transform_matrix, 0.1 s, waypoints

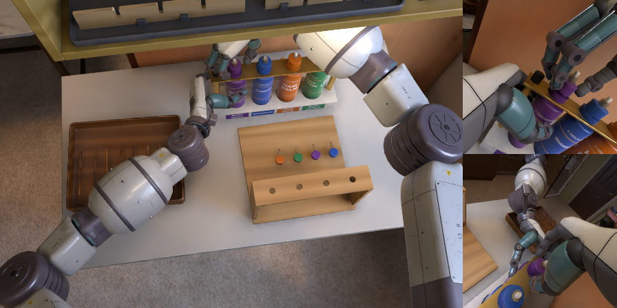R 838 -6 225, 0 0 -100, -40 92 0, 45, tips 21 25 153, 30 90 155, 6 91 154. L 840 1 133, 43 -81 -41, -88 -47 0, 46, tips 23 -22 153, 30 -88 154, 6 -89 154. Base. Camera 263 77 1195, 33 -4 -94, -13 -99 0
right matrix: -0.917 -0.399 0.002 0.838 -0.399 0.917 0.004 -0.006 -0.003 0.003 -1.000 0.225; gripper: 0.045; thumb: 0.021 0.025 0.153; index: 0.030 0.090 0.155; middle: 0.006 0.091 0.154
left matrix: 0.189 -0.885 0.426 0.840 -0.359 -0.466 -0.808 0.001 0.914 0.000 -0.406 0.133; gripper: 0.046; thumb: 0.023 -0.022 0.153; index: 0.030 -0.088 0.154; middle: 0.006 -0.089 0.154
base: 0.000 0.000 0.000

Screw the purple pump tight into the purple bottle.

right matrix: -0.919 -0.394 0.000 0.839 -0.394 0.919 0.004 -0.004 -0.001 0.003 -1.000 0.225; gripper: 0.037; thumb: 0.021 0.030 0.153; index: 0.030 0.085 0.155; middle: 0.006 0.087 0.154
left matrix: 0.187 -0.887 0.421 0.840 -0.363 -0.461 -0.810 0.001 0.913 -0.002 -0.409 0.133; gripper: 0.031; thumb: 0.025 -0.061 0.141; index: 0.029 -0.064 0.148; middle: 0.006 -0.078 0.151
base: 0.000 0.000 0.001
